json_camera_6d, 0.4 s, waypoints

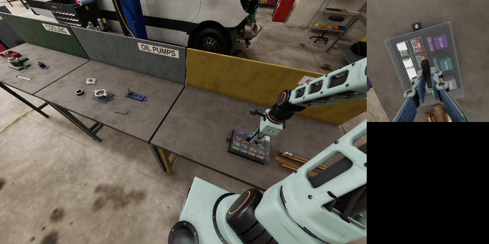R 375 90 648, 0 58 81, 39 -75 54, 13. Base. Camera 675, 0 -58 -81
{"arm": {"position": [0.375, 0.090, 0.648], "rotation": [-0.919, -0.319, 0.231, 0.394, -0.746, 0.537], "gripper": 0.013}, "base": [0.000, 0.000, 0.000]}

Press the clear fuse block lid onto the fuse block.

{"arm": {"position": [0.375, 0.090, 0.648], "rotation": [-0.919, -0.319, 0.232, 0.394, -0.746, 0.537], "gripper": 0.026}, "base": [0.000, 0.000, 0.000]}
